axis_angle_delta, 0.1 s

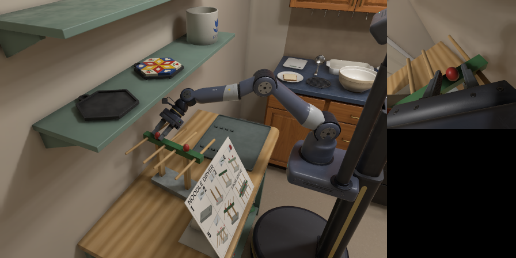R 735 366 1131, 36 73 -58, 90 -44 0, 44. Base. Camera 142 1182 1865, 37 -73 -58, -90 -44 -2

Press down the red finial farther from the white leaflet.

position: -0.1 -0.3 0.7; rotation: -0.20 0.97 0.11 0.1
base: 0.0 0.0 0.0
